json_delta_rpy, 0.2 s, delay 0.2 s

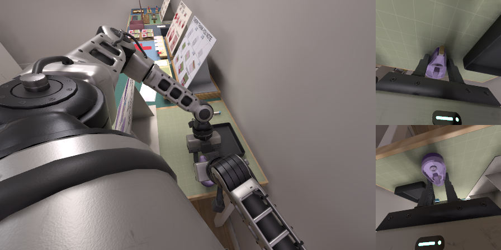R 298 232 63, 23 48 -85, -90 45 0, 31. L 316 264 15, -18 -35 -92, 90 -44 0, 44. Base. Head 53 47. Camera 88 63 542, 42 55 -73, 80 -61 0

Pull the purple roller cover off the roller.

{"right": {"position": {"x": 2.9, "y": 6.3, "z": -9.2}, "rotation": {"roll": -0.4, "pitch": -0.4, "yaw": 0.3}}, "left": {"grip": 0.31}}
